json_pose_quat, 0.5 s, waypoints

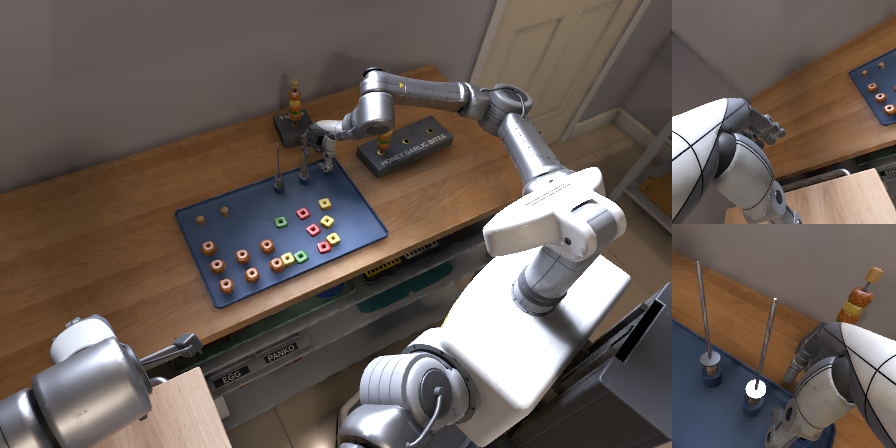R 656 -110 57, 2 34 -94, 100 -6 0, 18, tips 16 27 122, 17 75 123, 7 47 80, -11 44 71. L 359 505 324, 0 0 -100, -100 0 0, 104, tips 9 10 133, 25 -112 135, 6 -113 135, -11 -113 131. Camera 33 485 967, 39 -45 -80, -69 -72 6
{"right": {"position": [0.656, -0.110, 0.057], "rotation": [0.120, -0.716, -0.676, -0.127], "gripper": 0.018, "thumb": [0.016, 0.027, 0.122], "index": [0.017, 0.075, 0.123], "middle": [0.007, 0.047, 0.080], "ring": [-0.011, 0.044, 0.071]}, "left": {"position": [0.359, 0.505, 0.324], "rotation": [0.001, 0.707, -0.707, 0.000], "gripper": 0.104, "thumb": [0.009, 0.010, 0.133], "index": [0.025, -0.112, 0.135], "middle": [0.006, -0.113, 0.135], "ring": [-0.011, -0.113, 0.131]}}

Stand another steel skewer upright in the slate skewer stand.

{"right": {"position": [0.656, -0.081, 0.036], "gripper": 0.000, "thumb": [0.017, 0.039, 0.120], "index": [0.019, 0.062, 0.120], "middle": [0.007, 0.047, 0.079], "ring": [-0.011, 0.044, 0.070]}}
